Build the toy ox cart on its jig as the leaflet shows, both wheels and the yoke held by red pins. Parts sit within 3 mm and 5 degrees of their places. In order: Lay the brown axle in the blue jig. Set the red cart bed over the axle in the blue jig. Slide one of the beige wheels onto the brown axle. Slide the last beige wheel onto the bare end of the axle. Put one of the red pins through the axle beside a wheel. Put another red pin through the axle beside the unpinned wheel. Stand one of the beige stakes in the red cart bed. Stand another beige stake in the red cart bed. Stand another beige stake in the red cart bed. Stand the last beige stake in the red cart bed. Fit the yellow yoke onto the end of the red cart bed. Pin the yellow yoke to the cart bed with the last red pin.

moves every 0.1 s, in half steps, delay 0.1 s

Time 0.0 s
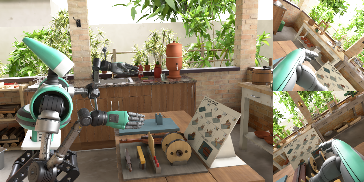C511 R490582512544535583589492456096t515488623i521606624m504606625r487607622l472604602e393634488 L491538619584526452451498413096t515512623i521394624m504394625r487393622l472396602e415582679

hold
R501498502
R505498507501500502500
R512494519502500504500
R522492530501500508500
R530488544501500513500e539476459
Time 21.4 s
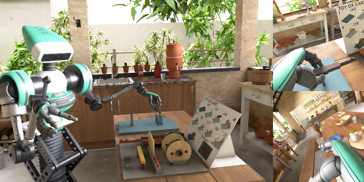C511 R438564443589535471472492404096t515488623i521606624m504606625r487607622l472604602e361620510 L532616668518589457402512483017t516470624i524438625m506438625r490457556l478458551e421602674

L511538526
hold
L501502502
hold
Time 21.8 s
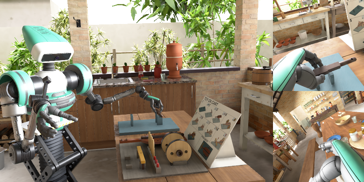C511 R438564443589535471472492404096t515488623i521606624m504606625r487607622l472604602e361620510 L534622673518589458402512483017t516470624i524438625m506438625r490457556l478458551e422603673

hold
L502500499501500502500
L506502499501502502500
L508502499502504504500
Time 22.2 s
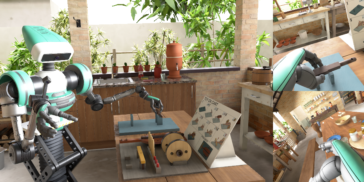C511 R438564443589535471472492404096t515488623i521606624m504606625r487607622l472604602e361620510 L535623673518589458402512483017t516470624i524438625m506438625r490457556l478458551e422602674

L507502497
L506502498501502502500
hold
L500498500
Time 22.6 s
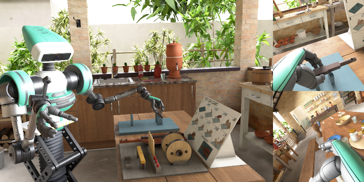C511 R438564443589535471472492404096t515488623i521606624m504606625r487607622l472604602e361620510 L536623673515589458402510485017t516470624i524438625m506438625r490457556l478458551e424601674

hold
hold
L500502500498500501500
L500506500499502503500
L500510500
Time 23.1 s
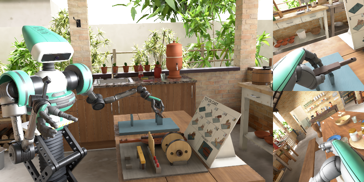C511 R438564443589535471472492404096t515488623i521606624m504606625r487607622l472604602e361620510 L536624672515589458401509486017t516470624i524438625m506438625r490457556l478458551e424601674

L500512500
L499516498
L499516498
L500512500
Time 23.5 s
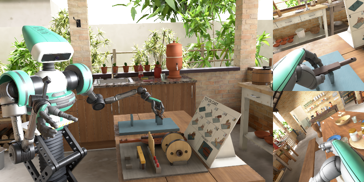C511 R438564443589535471472492404096t515488623i521606624m504606625r487607622l472604602e361620510 L536627672514589458401509486017t516470624i524438625m506438625r490457556l478458551e424602673

hold
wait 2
Lt501492498i499505499m500503499
Lt500501500i500501500m500501500
Li500499500m500499500
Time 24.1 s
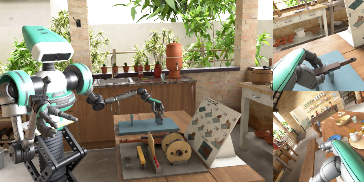C511 R438564443589535471472492404096t515488623i521606624m504606625r487607622l472604602e361620510 L536628672514589458401509486018t516471624i524438625m506438625r490457556l478458551e424602673

Lt500501500i500498500m500498500
Lt500501500i500497500m500497500
Lt500502500i500497500m500497500
Lt500503500i500497500m500497500
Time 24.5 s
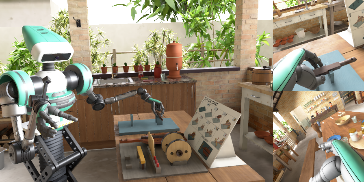C511 R438564443589535471472492404096t515488623i521606624m504606625r487607622l472604602e361620510 L536628672514589458401509486022t515473624i524435625m506436625r490457556l478458551e424602673

Lt500502500i500496500m500496500r500502502l500501502
Lr500503504l500501503
Lr500502507l501502506
L499490498l501501503
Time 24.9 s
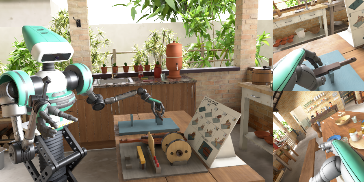C511 R438564443589535471472492404096t515488623i521606624m504606625r487607622l472604602e361620510 L536628672514589458401509486029t515475624i524431625m506432625r490459559l478459553e424602673

L499472498r500500503l501502504
L500456489500502500500t500502500i500499500m500498500r500500502l501501503
L501446473502506499500r500500502
L505450450504514498500r500500502l500500502
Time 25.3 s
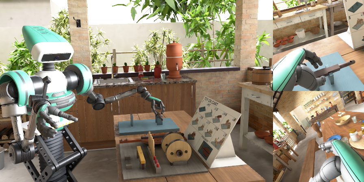C511 R438564443589535471472492404096t515488623i521606624m504606625r487607622l472604602e361620510 L536622671514589458401509487030t515476624i524431625m506430625r490460564l479461558e425601674

L507460430509526496500r500500502
L507474421510534493500
L507488425510536493500
L506496434510536493500
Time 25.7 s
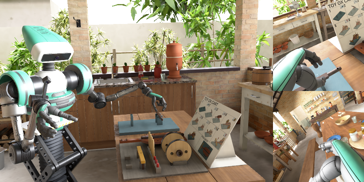C511 R438564443589535471472492404096t515488623i521606624m504606625r487607622l472604602e361620510 L537615658509592461401512505032t515477624i524430625m506429625r490460566l478461559e429598675

L506502439510536493500
L505504441512538493500
L505506441513538494500e528482503
L505506441513536494500
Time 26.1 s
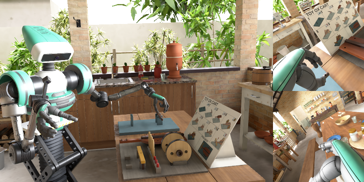C511 R438564443589535471472492404096t515488623i521606624m504606625r487607622l472604602e361620510 L538615646504594467406515531032t515477624i524430625m506429625r490460566l478461559e434596675

L502508440510536493500
L502510440510536493500
L502510440510536493500
L501510441510536493500
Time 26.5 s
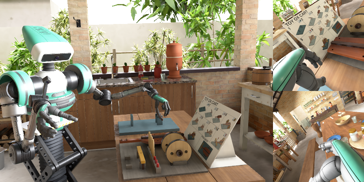C511 R438564443589535471472492404096t515488623i521606624m504606625r487607622l472604602e361620510 L539617634501597475418515555032t515477624i524430625m506429625r490460566l478461559e440593674

L499510442510536493500
L498510440512536493500
L496510441512536493500
L496510441512536493500
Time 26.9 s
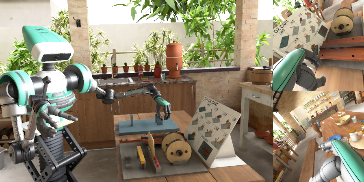C511 R438564443589535471472492404096t515488623i521606624m504606625r487607622l472604602e361620510 L539620622500599483435513575032t515477624i524430625m506429625r490460566l478461559e447591671

L494510441510536493500
L493508440510538493500
L491506439510538493500
L489506435512536493500
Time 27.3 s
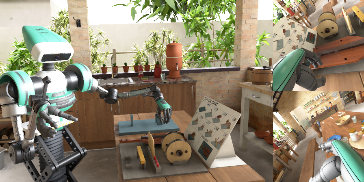C511 R438564443589535471472492404096t515488623i521606624m504606625r487607622l472604602e361620510 L538622610501600491457509590032t515477624i524430625m506429625r490460566l478461559e453590666

L487508429512536493500
L482510423510534493500
L480510419507528497500
L480514428506518498500
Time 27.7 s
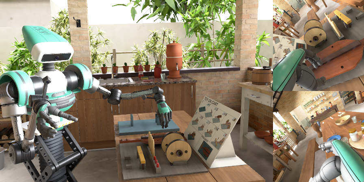C511 R438564443589535471472492404096t515488623i521606624m504606625r487607622l472604602e361620510 L535624596504600498480502598032t515477624i524430625m506429625r490460566l478461559e459591658

L485518450504510498500
L490518472
hold
hold
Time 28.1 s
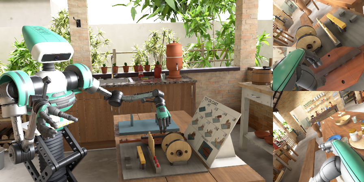C511 R438564443589535471472492404096t515488623i521606624m504606625r487607622l472604602e361620510 L532627587505600501487500599032t515477624i524430625m506429625r490460566l478461559e460592654

hold
hold
L499512498
L497524499
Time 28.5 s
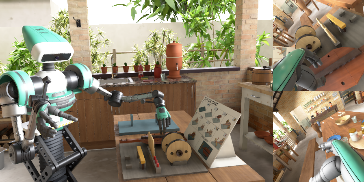C511 R438564443589535471472492404096t515488623i521606624m504606625r487607622l472604602e361620510 L532627587505600500486500599032t515477624i524430625m506429625r490460566l478461559e460593654

L497532499499502498500
L498528501
L500520500
L500510500
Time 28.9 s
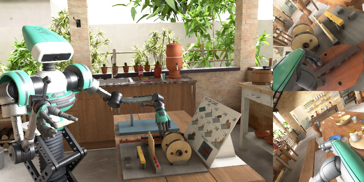C511 R438564443589535471472492404096t515488623i521606624m504606625r487607622l472604602e361620510 L532633587506600500487501599032t515477624i524430625m506429625r490460566l478461559e459594654

hold
L497500499
Lt500496500i499505500m500505500
L500500500
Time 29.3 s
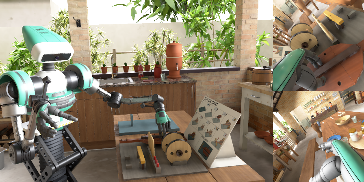C511 R438564443589535471472492404096t515488623i521606624m504606625r487607622l472604602e361620510 L532634587506600500487501599031t515476624i524431625m506430625r490460566l478461559e458594654

Li500505500
Lt500497500i500505500m500505500
Lt500497500i500505500m500505500
Lt500497500i500505500
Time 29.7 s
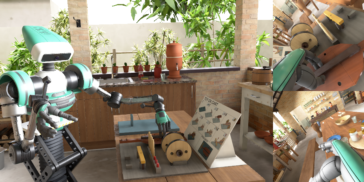C511 R438564443589535471472492404096t515488623i521606624m504606625r487607622l472604602e361620510 L532633587506600500487501599020t515472624i524437626m506437625r490460566l478461559e459594654

Lt500497500
Lt500496501i500501500m500499500
Lt500497499i499504499m500502499
Lt501490497i499507498m500506498r500500498l501500498
Lt501483494i498511496m500510496r500500497
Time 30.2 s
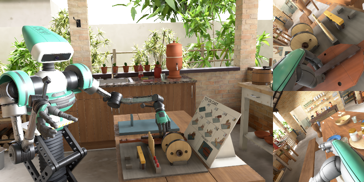C511 R438564443589535471472492404096t515488623i521606624m504606625r487607622l472604602e361620510 L532633587506600500487501599017t515470624i524438626m506438625r490460566l479461559e459594654

Lt501482494i498512496m500510496l501500497
Lt502481494i498512496r500500497
Lr500500497l501500497
hold
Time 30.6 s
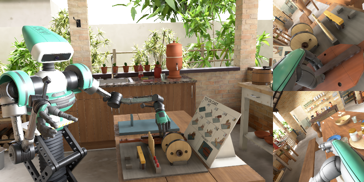C511 R438564443589535471472492404096t515488623i521606624m504606625r487607622l472604602e361620510 L532634587506600500487501599015t515469624i524440625m506439625r490460562l479461556e459594654

Lr500500497l500500498
Li498510497l500500498
hold
Lr500499497l500499498
L500492500
L500476500
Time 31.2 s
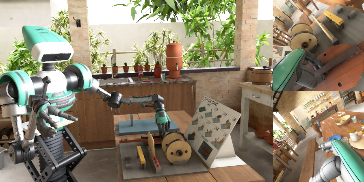C511 R438564443589535471472492404096t515488623i521606624m504606625r487607622l472604602e361620510 L532633587506600500487501599015t515470624i523440626m506440625r490459558l479460553e459594654

L500458500
L500446500i499511496r500499499l500499499
L498438510
L497430523
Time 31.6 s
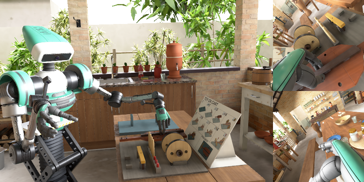C511 R438564443589535471472492404096t515488623i521606624m504606625r487607622l472604602e361620510 L532626587506600500487501599015t515469624i524440626m507439625r490459557l478459551e460592655

L495428548t502480493r499498499l500499500
L492432573
L490440594
L489448605
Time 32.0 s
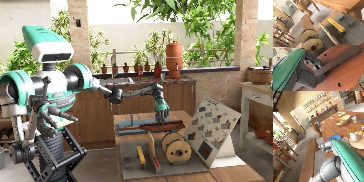C511 R438564443589535471472492404096t515488623i521606624m504606625r487607622l472604602e361620510 L531613598506600500487501599015t515469624i524440626m507439625r490457556l478458551e458586664

L489458610
L489468611
L489474611
L490480613
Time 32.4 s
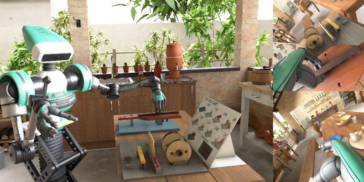C511 R438564443589535471472492404096t515488623i521606624m504606625r487607622l472604602e361620510 L529606619507600500487501599015t515469624i524440626m507439625r489457556l478458551e451582674

L491484615
L492490617
L494496616
L495504615
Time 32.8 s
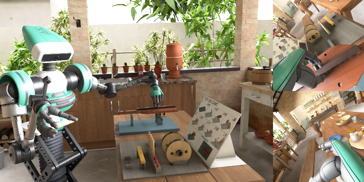C511 R438564443589535471472492404096t515488623i521606624m504606625r487607622l472604602e361620510 L527603642507600500487501599015t515469624i524440626m507439625r489457556l478458551e446582678

L496514613
L499522607
L500532590
L501536563
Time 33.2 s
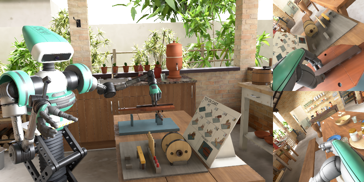C511 R438564443589535471472492404096t515488623i521606624m504606625r487607622l472604602e361620510 L526606664506600499487501599015t515469624i524440626m507439625r489457556l478458551e445580680

L502532534
L502516514
hold
hold
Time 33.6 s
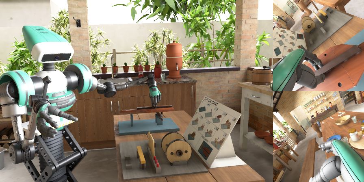C511 R438564443589535471472492404096t515488623i521606624m504606625r487607622l472604602e361620510 L527612670506600500487501599015t515469624i524440626m507439625r489457556l478458551e446580679

hold
L497504499500496500500
L498508501498496501500
L498512501498496501500
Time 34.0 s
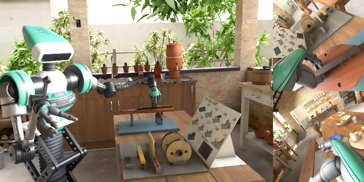C511 R438564443589535471472492404096t515488623i521606624m504606625r487607622l472604602e361620510 L527613670506600500486501599015t515469624i524440626m507439625r489457556l478458551e445581679

L500512500
L497516499
L497518499
L497520499
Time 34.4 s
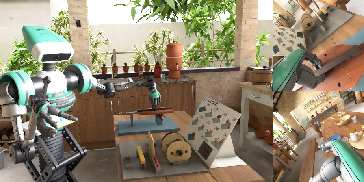C511 R438564443589535471472492404096t515488623i521606624m504606625r487607622l472604602e361620510 L527616670506600499485501599015t515469624i524440626m507439625r489457556l478458551e444582679

L500520500
L500512500
hold
hold
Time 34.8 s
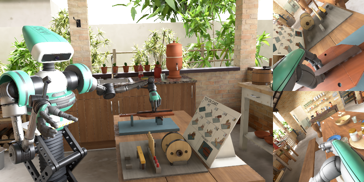C511 R438564443589535471472492404096t515488623i521606624m504606625r487607622l472604602e361620510 L527620670506600499485502599015t515469624i524440626m506439625r489457556l478458551e444583679

L500500500t502485495i498508497m499506497
Lt501495499i499503499m500502499
Lt500501500i500499500m500499500
Lt500501500i500499500m500499500
Lt500502500i500498500m500498500
Lt500502500i500498500m500498500
Lt500505500i500494500m500495500r500501501l500501501
Lt500504500i500494500l500500503
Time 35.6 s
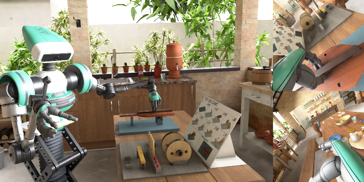C511 R438564443589535471472492404096t515488623i521606624m504606625r487607622l472604602e361620510 L527620670506600499485501599022t515473624i524436626m506435625r490457556l478458551e444583678

Lt500502500r500502506l500501504
Lr500501504l501502506
L499496498t500499500m500499500r500502507
L499482498l501501502
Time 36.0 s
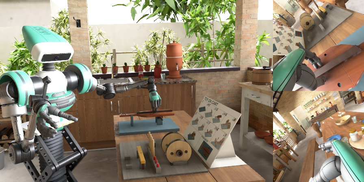C511 R438564443589535471472492404096t515488623i521606624m504606625r487607622l472604602e361620510 L527619670506600499485501599028t515475624i524431626m506432625r490459562l478460557e444583679

L498466496t500499500i500501500r500501504l501500502e501486508
L503458481
L505462461500500496500
L509472431500500491500r500500501
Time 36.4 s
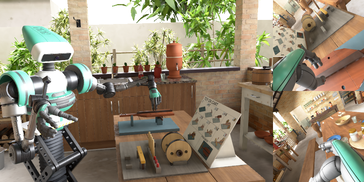C511 R438564443589535471472492404096t515488623i521606624m504606625r487607622l472604602e361620510 L527613666507600500485501599028t515474624i524432626m506432625r490460565l479460559e444581679

L510480408503500486500
L512486392503502481500
L512490386502502475500
L512494382503500472500
